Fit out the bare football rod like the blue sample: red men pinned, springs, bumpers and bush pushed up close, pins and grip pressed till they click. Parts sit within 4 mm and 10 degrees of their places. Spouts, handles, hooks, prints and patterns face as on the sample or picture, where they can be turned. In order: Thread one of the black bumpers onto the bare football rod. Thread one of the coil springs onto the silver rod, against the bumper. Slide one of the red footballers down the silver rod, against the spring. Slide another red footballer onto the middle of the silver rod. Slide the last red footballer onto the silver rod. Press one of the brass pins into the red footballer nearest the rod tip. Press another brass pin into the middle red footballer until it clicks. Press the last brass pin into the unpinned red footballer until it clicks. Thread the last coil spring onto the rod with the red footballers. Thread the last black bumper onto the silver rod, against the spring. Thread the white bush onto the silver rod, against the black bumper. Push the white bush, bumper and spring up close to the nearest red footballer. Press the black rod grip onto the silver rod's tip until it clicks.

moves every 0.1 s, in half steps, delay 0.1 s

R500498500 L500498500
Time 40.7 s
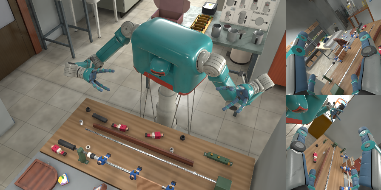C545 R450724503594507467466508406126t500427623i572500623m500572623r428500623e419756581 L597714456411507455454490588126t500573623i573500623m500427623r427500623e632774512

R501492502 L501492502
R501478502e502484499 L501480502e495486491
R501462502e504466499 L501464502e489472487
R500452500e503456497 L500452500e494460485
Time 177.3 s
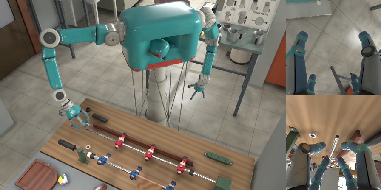C545 R412781476553580471578467553037t500470623i530500623m500521624r479500624e381677529 L603863624490594533419473552126t500573623i573500623m500427623r427500623e618748637

R438526526510516481500
R460520512509510486500
R484510506
R499500501501500499500
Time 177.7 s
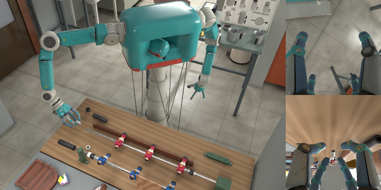C545 R400786481560574470578455543037t500470623i530500623m500521624r479500624e380683531 L603863624490594533419473552126t500573623i573500623m500427623r427500623e618748637

hold
R500498500
R501504499
R507512496
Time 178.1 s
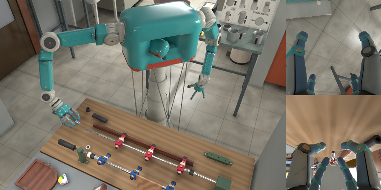C545 R401787481560574470578454543037t500470623i530500623m500521624r479500624e380684531 L603863624490594533419473552126t500573623i573500623m500427623r427500623e618748637

R513524494
R519534491497498500500
R522532488
R523518487
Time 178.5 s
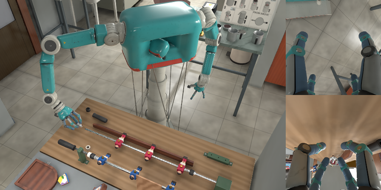C545 R404793479560574470577455545037t500470623i530500623m500521624r479500624e380691531 L603863624490594533419473552126t500573623i573500623m500427623r427500623e618748637

R525506489
R526500490
R526498487
R529498485
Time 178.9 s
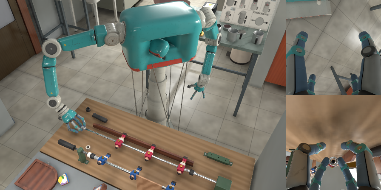C545 R410794477560574470577455545037t500470623i530500623m500521624r479500624e381692529 L603863624490594533419473552126t500573623i573500623m500427623r427500623e618748637

R529498487
R523498490
R513498494
R506498497
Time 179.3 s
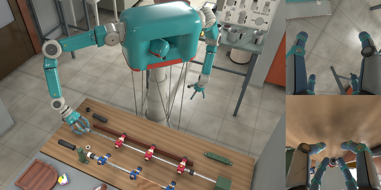C545 R415794474560574470577455545037t500470623i530500623m500521624r479500624e381693528 L603863624490594533419473552126t500573623i573500623m500427623r427500623e618748637

hold
hold
hold
Rm500496499r504500499
Rm500501500r499500500
